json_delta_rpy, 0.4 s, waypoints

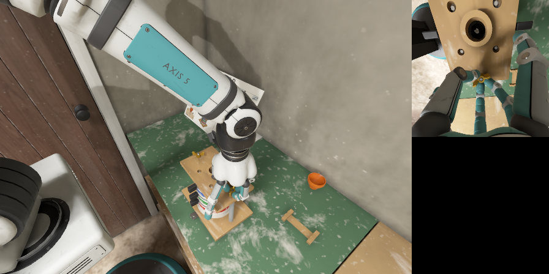R 451 -190 189, 3 3 -100, 35 -94 -2, 13, tips 0 -13 146, 90 -29 144, 9 12 147, -8 12 146, -90 -29 144. Base. Camera 207 -376 645, 50 56 -66, 71 -70 -6

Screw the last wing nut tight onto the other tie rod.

{"arm": {"position": {"x": 0.1, "y": 0.5, "z": -1.0}, "rotation": {"roll": -0.1, "pitch": -0.3, "yaw": -19.5}, "grip": 0.00, "thumb": {"thumb_x": 1.0, "thumb_y": 5.9, "thumb_z": -3.0}, "index": {"index_x": 0.1, "index_y": -0.6, "index_z": 0.4}, "middle": {"middle_x": -3.9, "middle_y": -7.1, "middle_z": -4.1}, "ring": {"ring_x": 2.1, "ring_y": -3.1, "ring_z": -1.1}, "little": {"little_x": -0.1, "little_y": 0.1, "little_z": -0.1}}, "base": {"forward": 0.2, "left": 0.2, "turn_left": 0.0}}
